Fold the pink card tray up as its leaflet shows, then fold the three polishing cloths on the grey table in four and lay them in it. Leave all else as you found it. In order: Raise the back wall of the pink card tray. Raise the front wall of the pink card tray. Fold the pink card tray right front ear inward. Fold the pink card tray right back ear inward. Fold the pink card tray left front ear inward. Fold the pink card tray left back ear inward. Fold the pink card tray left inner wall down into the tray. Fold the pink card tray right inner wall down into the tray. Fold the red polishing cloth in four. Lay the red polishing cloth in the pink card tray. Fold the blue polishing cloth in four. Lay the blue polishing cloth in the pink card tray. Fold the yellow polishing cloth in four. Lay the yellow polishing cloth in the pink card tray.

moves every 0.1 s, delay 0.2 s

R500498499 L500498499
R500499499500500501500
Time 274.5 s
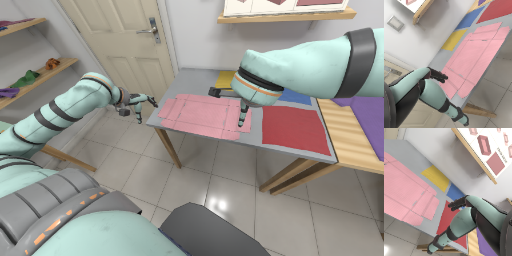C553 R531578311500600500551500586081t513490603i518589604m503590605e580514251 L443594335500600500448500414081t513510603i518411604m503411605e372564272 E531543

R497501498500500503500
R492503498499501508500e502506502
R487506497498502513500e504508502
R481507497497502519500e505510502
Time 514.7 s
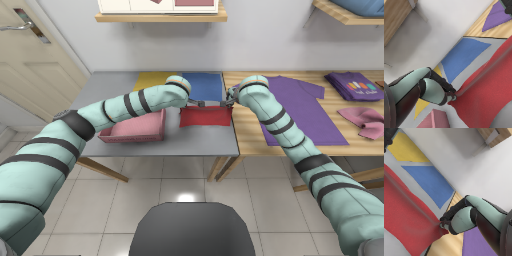C558 R539607342500600508500492600000t512531604i518539604m504537605e588598269 L490607343500600508500508400000t512469605i518459605m504461605e419574291 E500545

R500485513503500500500 L499487512503500500500e503490504
R500485513503500500500 L499487513503500500500
R500488512 L500488512
R500490510502500500500 L500490509502500500500
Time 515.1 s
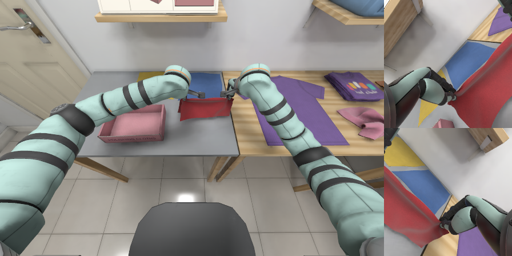C558 R539601349500599512500488599000t512531604i518538604m504537605e587594274 L490602349499599512500512401000t512469605i518459605m504461605e420571292 E500545

R500492506 L499493506
R499494503 L500495503i495529480
R499497501 L500497501
hold
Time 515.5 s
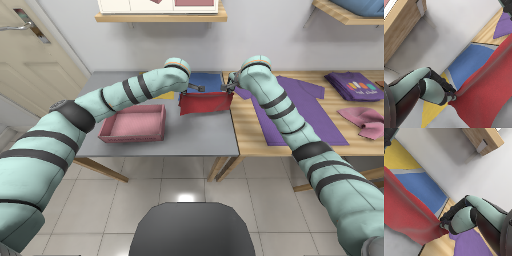C558 R539597353500599514500486599000t512531604i518538604m504537605e585591276 L490599353499599514500514401000t512469605i518459605m504461605e422568293 E500545

hold
hold
hold
hold
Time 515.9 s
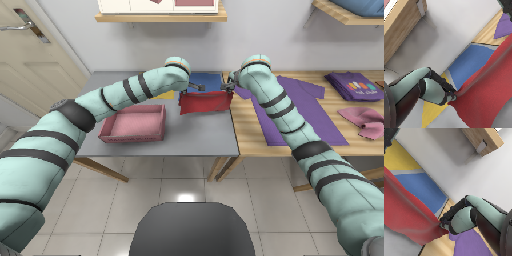C558 R539597353500599514500486599000t512531604i518538604m504537605e585591277 L490598353499599514500514401000t512469605i518459605m504461605e422568293 E500545

hold
R500499498 L499499498
R500501497 L499501497
R500503496 L499503496
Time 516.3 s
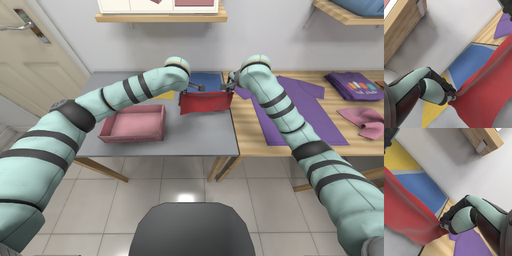C558 R539597353500599514500486599000t512531604i518538604m504537605e585591277 L490598353499599514500514401000t512469605i518459605m504461605e422568293 E500545

R499505495 L499505495
R499507494 L499507493
R500510492 L499509491
R500512490 L499510489
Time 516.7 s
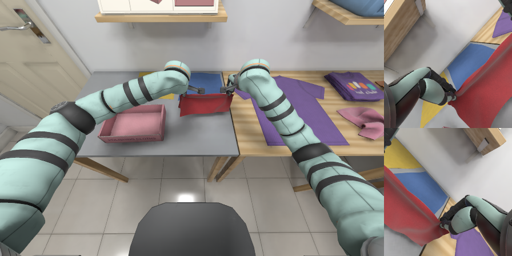C558 R538600352500599514500486599000t512531604i518538604m504537605e586592276 L490601352499599514500514401000t512469605i518459605m504461605e421569293 E500545

R500511489 L499511488
R500511488501500500500 L499510487501500499500
R500511487 L499510487502500500500
R500510487501500500500 L500510486
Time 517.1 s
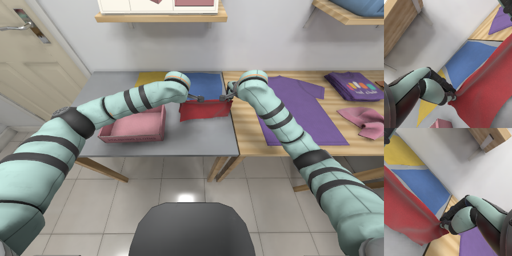C558 R539605348500599514500486599000t512531604i518538604m504537605e587596272 L489606348500599514500514401000t512469605i518459605m504461605e420572291 E500545

R499510486502500500500 L500510485501500500500
R500509485 L500509485
R500509485501500500500 L500509486502500500500
R500509485501500500500 L500509486
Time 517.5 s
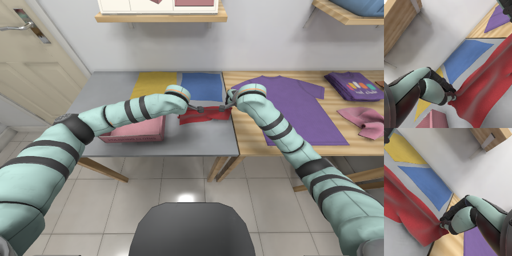C558 R538611342500599517500483599000t512531604i518538604m504537605e589600267 L489611342500599516500516401000t512469605i518459605m504461605e418577289 E500545

R500509485501500500500 L500509485501500500500
R500509485501500500500 L500508485501500500500e497506496
R500508485502500500500 L499508485501500500500e497505497
R499508484 L499508484501500500500
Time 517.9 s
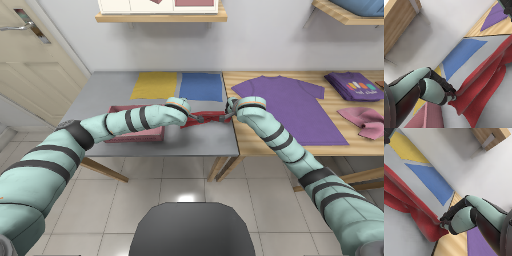C558 R539615336500598518500482598000t512531604i518538604m504537605e591604261 L489615336500598519500519402000t512469605i518459605m504461605e416581287 E500545

R500508484501500500500 L500507484501500500500
R500507485 L500507484501500500500
R500507485 L500508484
R500508484e505502489 L500507485
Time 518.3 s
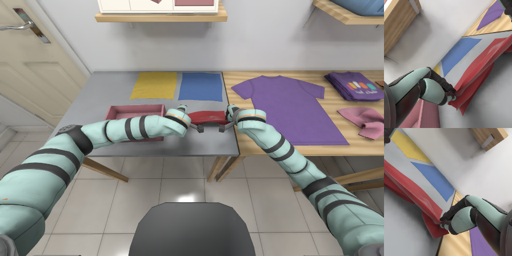C558 R539619330500598520500480598000t512531604i518538604m504537605e593607255 L489619329500598520500520402000t512469605i518459605m504461605e415584285 E500545

R499507484e506502489 L500507484
R499506484 L499506484
R500506483 L499506484
R500506483 L500505484
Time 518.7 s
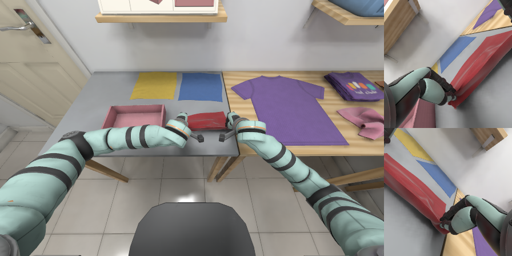C558 R538623323500598521500479598000t512531604i518538604m504537605e595609250 L489623323500598521500521402000t512469605i518459605m504461605e415588282 E500545

R500505483 L500505483
R500503483 L500504483e500506496
R500503483 L500503483
R500503484 L500502484
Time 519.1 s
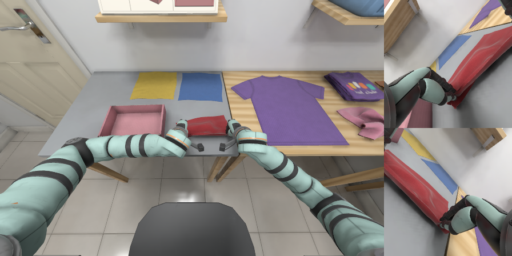C558 R538626316499598520500480598000t512531604i518538604m504537605e596611244 L489626316500598520500520402000t512469605i518459605m504461605e414593279 E500545

R500502486 L500502485
R500501488 L499502488
R500500490 L499501491
R500500493 L500500493
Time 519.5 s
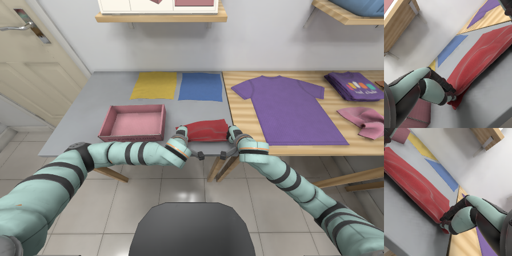C558 R538627310500598520500480598000t512531604i518538604m504537605e597612238 L489627310500598521500521402000t512469605i518459605m504461605e414596277 E500545

R500499496 L500500496
hold
R499499499 L499499498
hold
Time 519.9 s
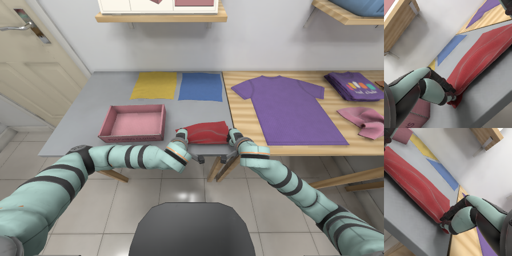C558 R539628307500598520500480598000t512531604i518538604m504537605e598613236 L489628308500598521500521402000t512469605i518459605m504461605e415598275 E500545

R500498499501500500500
R500498499
hold
Rt507540475i495474482 Lt507457472i495528481
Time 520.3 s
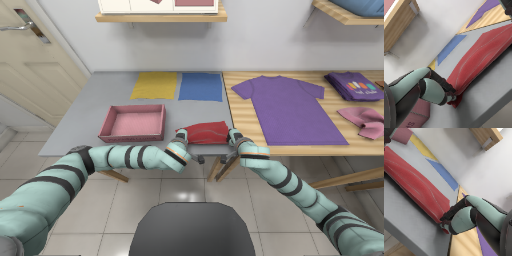C558 R538628307500598521500479598000t512531604i518538604m504537605e598613236 L489628307500598520500520402000t512469605i518459605m504461605e415598275 E500545

Rt505530484i497484490m501495495 Lt505468483i497518490m500506495
Rt501505497i500507500m500514501 Lt502494497i499496499m500488500
R500499498499500500500t500485501i500521502m499525501 L500499498t501514500i500480501m500475502
R500499497t501481501i500523501m501524501e501498503 L500499497499500500500t501518500i499477500m501479501
R500498496499500500500t501481501i499521500m502516500 L500499496498500500500t500519500i500479499m502484499
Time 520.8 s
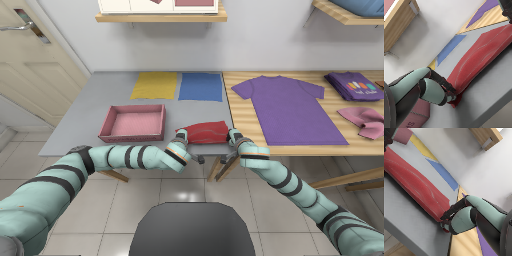C558 R538628307500598521500479598000t512533603i518543605m502544605e598613236 L489628307500598520500520402000t512468604i518456605m502455605e415598275 E500545

R499498496498500500500t500492500i499509499m501506499 L500498496t500509500i500492499m501494499
R499498495498500500500i500502500 L499498495498500500500t500502500i500499500m501498500e500498501
R500498495498500500500i500499500 L499499495
R500499495498500500500 L500499495498500500500
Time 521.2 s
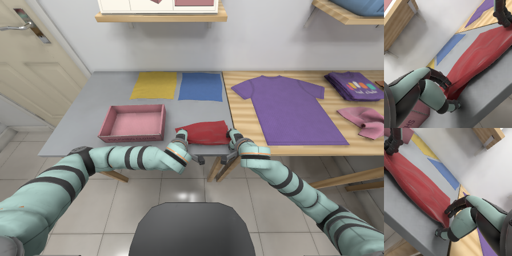C558 R538628306500598518500482598038t513514604i517565605m504564605e598613236 L489628306500598518500518402038t513486604i518435605m504436605e415599275 E500545

R500499494497500499500 L500499494497500500500
R500498494 L500498494497500500500
R499498494498500500500 L500498494498500500500
R499499494497500500500 L500498494498500500500
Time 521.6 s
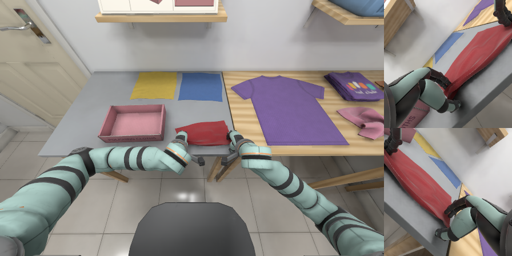C558 R539628304500599515500485599037t512514604i518564605m503564605e597613235 L489628304500599514500514401037t513485605i518436605m504436605e415599274 E500545

R500499494497500500500 L500498494498500500500
R499498492 L500499492498500500500
R500497491498500500500 L499498491498500500500
R500496491497500500500 L499496491497500500500
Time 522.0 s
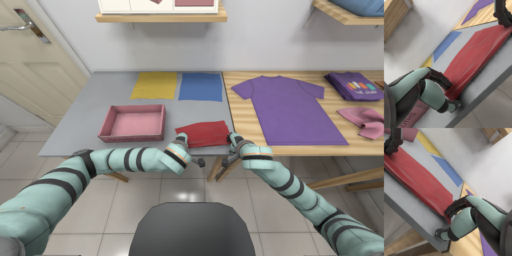C558 R539628301500599511500489599037t512514604i518564605m503564605e596614234 L489628301500599511500511401037t513485605i518436605m504436605e415600273 E500545

R500494492 L500494492
R499490496498500500500 L500490495499500500500e504501501
R499485501 L500485500499500500500e505498503
R499479504 L500479504e506498504
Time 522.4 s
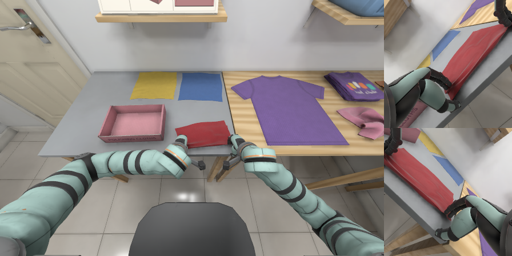C558 R539626298500600508500492600037t512514604i518564605m503564605e595615233 L489626298500600508500508400037t513485605i518436605m504436605e416603271 E500545

R500476505500499500500 L500476506500501500500e506496506
R500478505500494499500 L499478506500505500500e499490510
R500481505500489499500 L498481506500510500500
R501483504500487500500 L496483506500514501500
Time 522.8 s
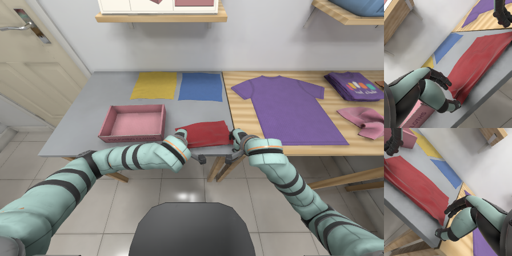C558 R539617300500600507496493600037t512514604i518564605m503564605e591616239 L489617300500600507496507400037t513485605i518436605m504436605e418601274 E500545

R501484503500486500500 L495484507499515500500
R501485503500485500500 L493486508499515500500
R501487503499484500500 L492487508500516500500
R501489503499485500500 L491488508500515500500
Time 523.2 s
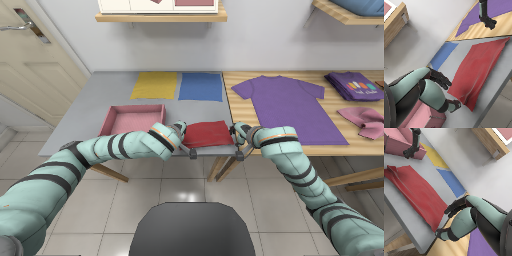C558 R539611302499600507478493597037t512514604i518564605m503564605e595612243 L487611303501600506478506403036t513485605i518436605m504436605e412594277 E500545

R501490503500487500500 L491489508499513500500
R500492502500489500500 L492492507499511500500
R500494501500491500500 L493494505500509499500
R500496500500494500500 L495496503500506499500
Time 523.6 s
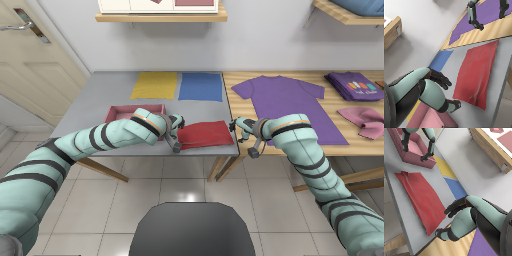C558 R539607303498600505457494590037t512514604i518564605m503564605e600607246 L484607307502600505457505410036t513485605i518436605m504436605e403588277 E500545

R500497499500497500500 L497498501500503500500
hold
hold
L500498499500500500500
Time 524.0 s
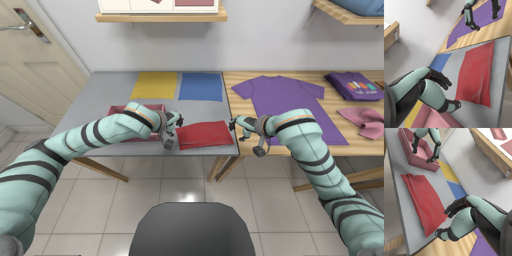C558 R540606304497600505450494587037t512514604i518564605m503564605e602605247 L482606309502600505450505414036t513485605i518436605m504436605e399586276 E500545

hold
R500500500 L500499499
R499503501498501499500 L502503496499499501500
R499508502496502498500 L505507491497498501500
R499515505494504497500 L509513486495496502500
R499521507492506496500 L511518481493495504500
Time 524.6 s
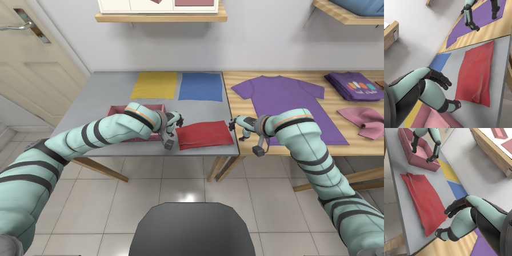C558 R539607304498600504451496587037t512514604i518564605m503564605e601605247 L483606308502600504451504413036t513485605i518436605m504436605e400586276 E500545

R498522508491507496500 L511519481491494504500
R498520507491507496500 L511518483491493504500
R499517505491507496500 L509517487491494504500
R499514502493506496500e492501507 L506515490492494504500
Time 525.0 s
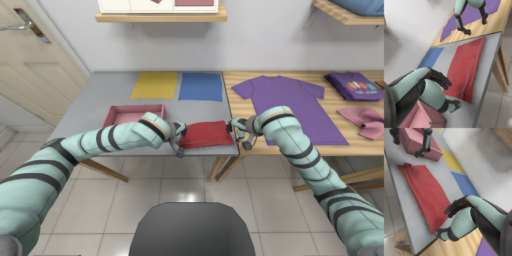C558 R539616307503600492458509590037t512514604i518564605m503564605e599605250 L487614301497600493457493410036t513485605i518436605m504436605e406589278 E500545

R499512500496503497500e492504501 L503513494494496503500
R500510499499501499500 L500511497497498501500
R500509499 L499510499
R499508499 L500509499
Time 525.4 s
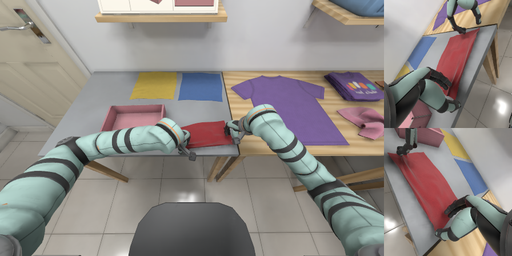C558 R539623308507598480466521592037t512514604i518564605m503564605e596606253 L489622296493598481466480408036t513485605i518436605m504436605e412591279 E500545

R499506499 L500508500
R500504499 L500507500
L500504499
R500500499 L500501499
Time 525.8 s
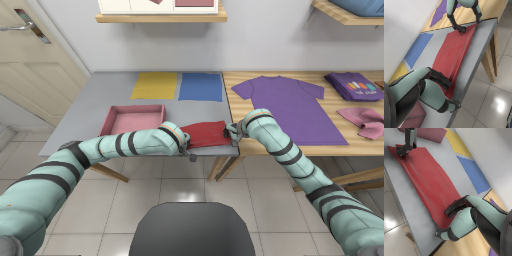C558 R539627308507598480467521592037t512514604i518564605m503564605e595608251 L489627297493598481466479408036t513485605i518436605m504436605e412594277 E500545

Rm500500501 L499500499
Lm499500500
hold
L500499499
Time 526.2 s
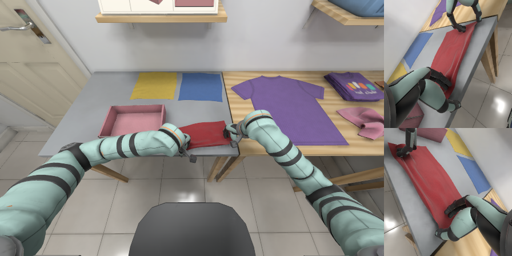C558 R539628308507598481467520592037t512514604i518564605m503564605e595608250 L489628297493598481466479408036t513485605i518436605m504436605e412595276 E500545

hold
L500499498
R500499497
R501499495 L500499497
R501499493 L500499495
R501499492 L501499495m501500500
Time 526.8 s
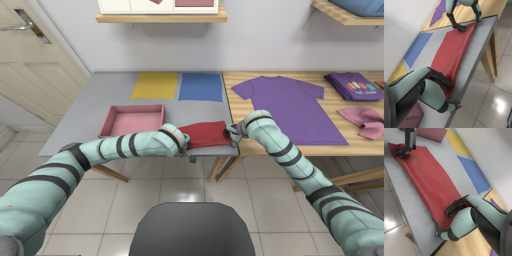C558 R539628308507598481467520592037t512514604i518564605m503564605e596608250 L489628296493598481466480408036t513485605i518436605m503436605e412595276 E500545

R501499493 L501499495
R502499493 L500499495
R502499493 L500499495
R501499493 L501499496
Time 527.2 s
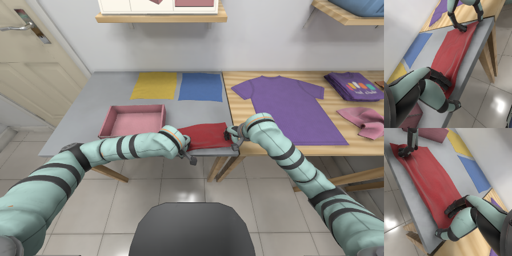C558 R539628305507598481467520592037t512514604i518564605m503564605e597609248 L490628295493598481466480408036t513485605i518436605m504436605e412595276 E500545

R501499492 L501499496
R501499493 L500499496i501500500
R500499495 L500499496
R500499497m501500500 Lm499500500
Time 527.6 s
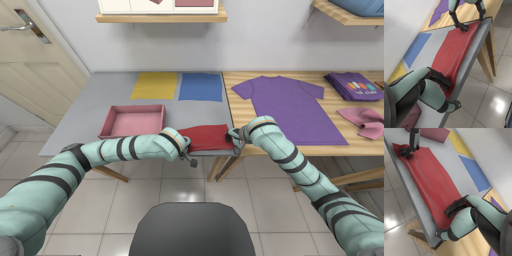C558 R540628302507598481467520592037t512514604i518564605m503564605e598609246 L490628293493598481466480408036t513485605i518436605m504436605e412596276 E500545

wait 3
Lm500499500
Rm499500500 Li499500500
R500498499 L500498499
R500496499 L500496499
R499493499 L499493499
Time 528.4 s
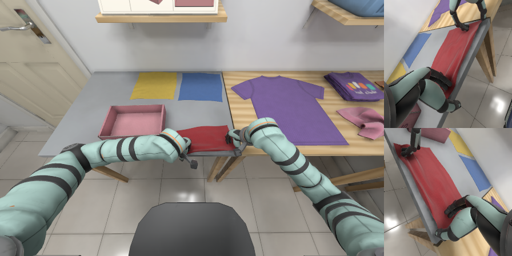C558 R540628301507598481467521592037t512514604i518564605m504564605e598609245 L490628292493598481466479408036t513485605i518437605m503436605e412596276 E500545

R499490499 L499490499
R500489499500498500500 L500489499500502500500
R500489499501495501500e500498503 L500488500501505499500
R499488500502491502500e501500501 L499487502502509498500m500501500
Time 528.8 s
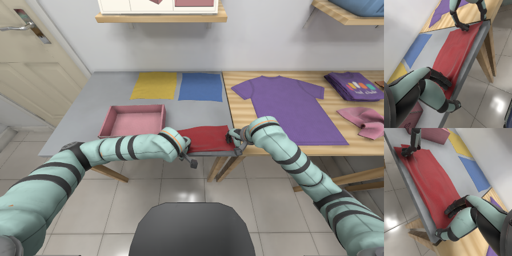C558 R540626301507598481467521592037t512514604i518564605m503563605e599607247 L490626292493598481466479408036t513485605i517436605m503436605e412594277 E500545

R498488500503487502500 L498487505503513498500
R498488499503485502500 L497486508503514498500
R498487500503486502500 L496486511503514498500
R497487501503486503500 L496486515503514498500
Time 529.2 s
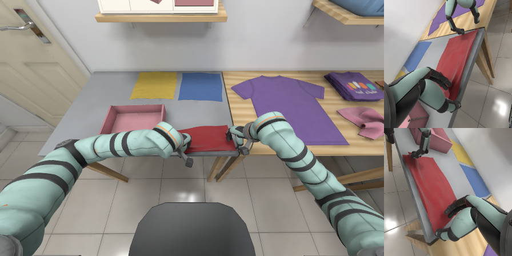C558 R540621301507598484454517587037t512514604i518564605m503563605e600606247 L490621294493598484454483413036t513485605i517436605m503436605e410592278 E500545

R497487501503485503500 L495485518503515498500
R496487501503486502500e499498505 L494484520503515497500
R496486502503486502500e497498506 L493484522503514497500
R496487502503486502500 L492484524503513498500
